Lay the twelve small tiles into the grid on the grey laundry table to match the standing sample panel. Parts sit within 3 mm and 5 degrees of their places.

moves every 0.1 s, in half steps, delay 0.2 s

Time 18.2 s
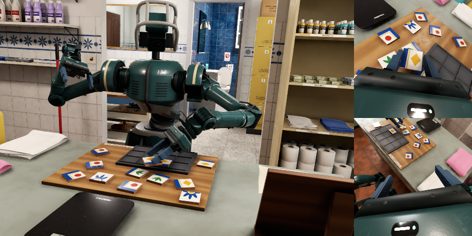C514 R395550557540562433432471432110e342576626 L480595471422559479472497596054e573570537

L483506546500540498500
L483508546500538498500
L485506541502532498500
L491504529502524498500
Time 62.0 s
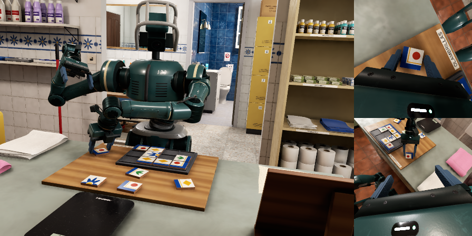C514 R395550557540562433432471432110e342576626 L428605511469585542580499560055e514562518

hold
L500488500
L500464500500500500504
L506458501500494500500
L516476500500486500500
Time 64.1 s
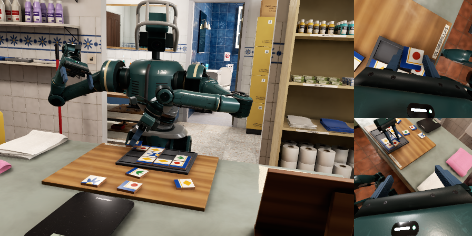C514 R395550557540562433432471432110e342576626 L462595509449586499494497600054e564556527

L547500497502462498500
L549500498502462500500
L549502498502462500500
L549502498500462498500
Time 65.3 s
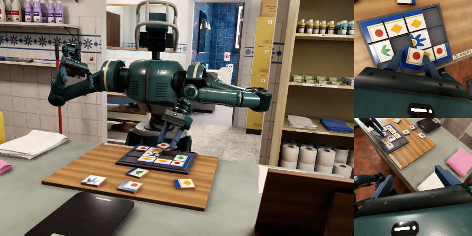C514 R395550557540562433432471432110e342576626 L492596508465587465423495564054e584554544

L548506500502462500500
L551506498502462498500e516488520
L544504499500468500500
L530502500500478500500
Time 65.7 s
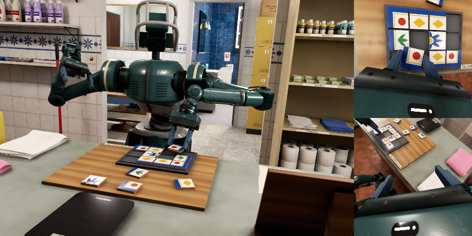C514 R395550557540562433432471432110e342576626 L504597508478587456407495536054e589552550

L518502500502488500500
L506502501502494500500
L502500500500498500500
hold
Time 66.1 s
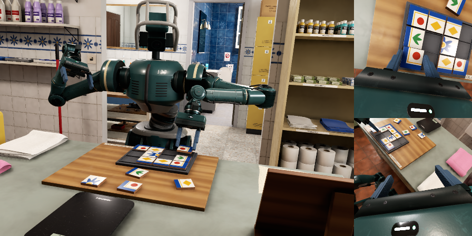C514 R395550557540562433432471432110e342576626 L510598508485587454403495523054e591551553

hold
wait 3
L500510502
L498518502
L500518502
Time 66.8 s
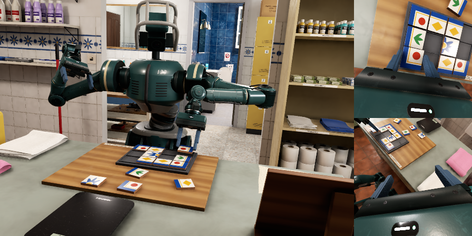C514 R395550557540562433432471432110e342576626 L510598508485587454403495522054e591552553

L500510500
L502504498
L503502494
L502502496
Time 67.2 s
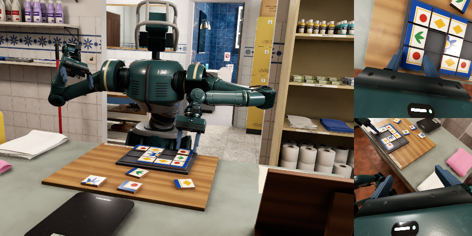C514 R395550557540562433432471432110e342576626 L510601508485587454403495522054e591552553

L500502500500498500510
L500502500500498500508
hold
hold
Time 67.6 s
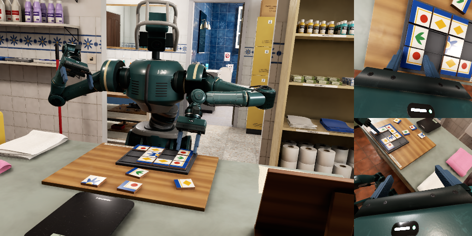C514 R395550557540562433432471432110e342576626 L510601507485587454402495521055e591553553

hold
hold
L500488500500500500504
L496476498500502500500
L482478480494504501500
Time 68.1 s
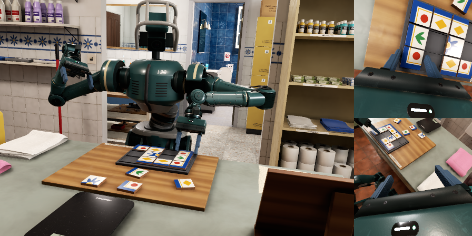C514 R395550557540562433432471432110e342576626 L510601507485587454402495521065e591552553

L462486461488506501500
L444488441484508502500
L432488430479510504500
L428492425477512503500e446514443
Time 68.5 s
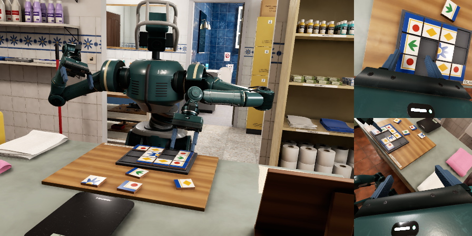C514 R395550557540562433432471432110e342576626 L505597502483585449403495525066e588553549

L426494425477512503500
L426498423477512505500
L428506423477512505500
L428512425477514505500
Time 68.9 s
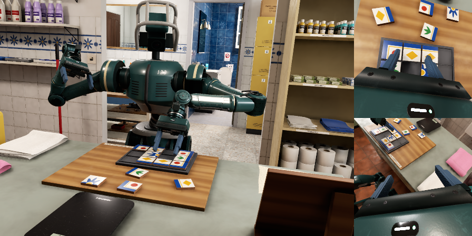C514 R395550557540562433432471432110e342576626 L489596486476575438406497533066e577557537

L430514427477512505500
L446512443481510506500e460518479
L464510464487506505500
L484504482494504501500
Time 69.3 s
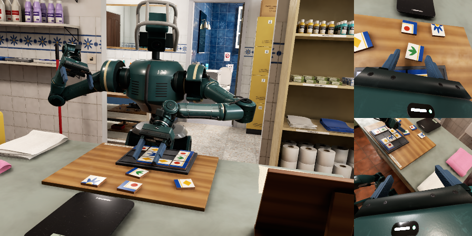C514 R395550557540562433432471432110e342575626 L474598470468564430409500542066e565563529

L495502495
hold
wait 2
L499510494500500502500
L497520490
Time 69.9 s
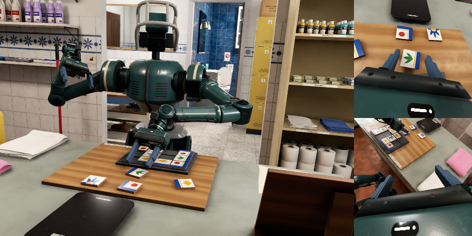C514 R395550557540562433432471432110e342576626 L470599467465560428410500544066e562564527

L497522492500500502500
L498518498
L500512500
L500508500
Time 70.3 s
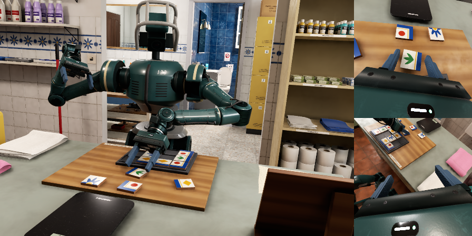C514 R395550557540562433432471432110e342576626 L470602465464560428410499544066e561566528

hold
hold
L498500500500500500481
hold
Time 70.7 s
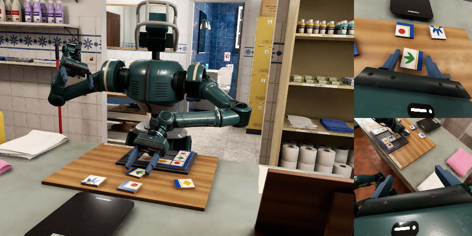C514 R395550557540562433432471432110e342576626 L470604465464560428410499544066e561567528

L500500500
hold
L500496500
L500476500
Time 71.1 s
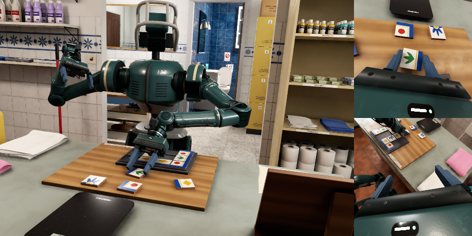C514 R395550557540562433432471432110e342576626 L470604465464560428410499544054e561567528

L500456504500498500504
L497460522500496498500
L493476545500492496500e493488493
L488482567501488494500
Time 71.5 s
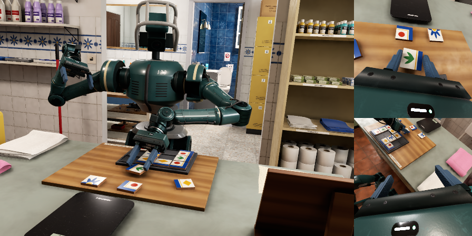C514 R395550557540562433432471432110e342576626 L470599465465560428410499543054e561565527

L487484581503486492500
L486492589503484492500
L483500591503484492500
L483510591503484492500e444508479
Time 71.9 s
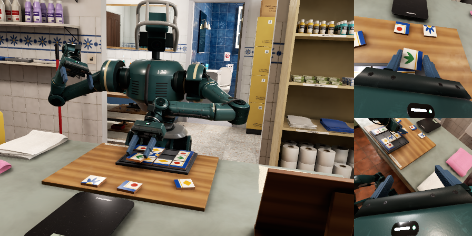C514 R395550557540562433432471432110e342576626 L467594481474562426406503535054e555564525

L486514587503486492500e438490477
L488512567503488494500e446478478
L493510543502492496500e462476483
L497508522e477486493
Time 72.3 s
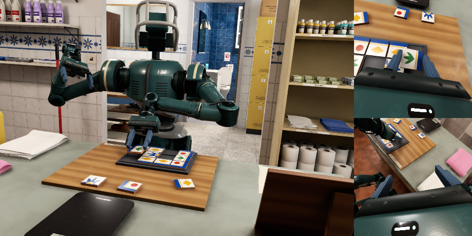C514 R395550557540562433432471432110e342576626 L465596498485564425404507526054e546565521

hold
hold
hold
hold
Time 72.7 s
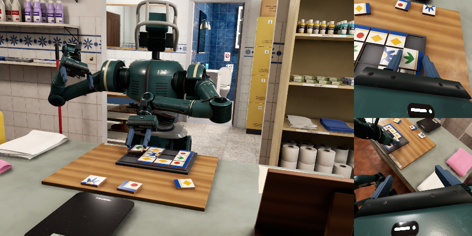C514 R395550557540562433432471432110e342576626 L464597504488565425403509522054e541562519

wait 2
L500506498e498494500
L498512498e498492498
L498514498e498490498
L500510500e498488498
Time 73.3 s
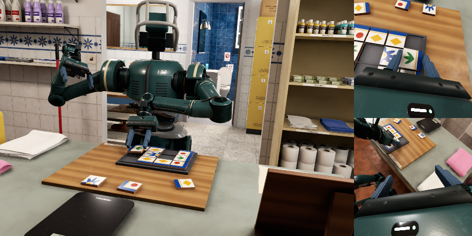C514 R395550557540562433432471432110e342576626 L464598503488565425403509522054e541561519

L498504498e494484497
L494502497e495484495
L496502498e492486497
L500502500500498500510e492486497
